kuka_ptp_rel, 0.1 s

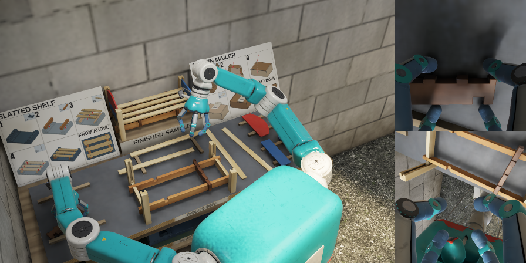R joints 96 43 -42 83 115 -103 -154, 446 -83 299, -15 43 -89, -71 -67 -20, 45, tips 0 -30 123, 30 0 123, 0 29 123, -30 0 123. L joints 83 48 -72 51 -89 88 -14, 619 348 39, 1 0 -100, 83 -56 0, 71, tips 0 42 123, 43 0 123, 0 -42 123, -42 0 123. Torso joints 349. Base. Camera -425 650 1293, 57 -49 -66, -67 -75 -2

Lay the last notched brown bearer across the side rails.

R: GRIP(45.7)
L: PTP_REL {A1 -0.13, A2 0.25, A3 0.02, A4 0.74, A5 -0.01, A6 -0.08, A7 0.47}
L: GRIP(65.7)
L: SET_thumb({thumb_x 0.0, thumb_y -5.2, thumb_z 0.0})
L: SET_index({index_x -4.9, index_y 0.0, index_z 0.6})
L: SET_middle({middle_x 0.0, middle_y 5.3, middle_z 0.0})
L: SET_ring({ring_x 5.8, ring_y 0.0, ring_z 0.6})
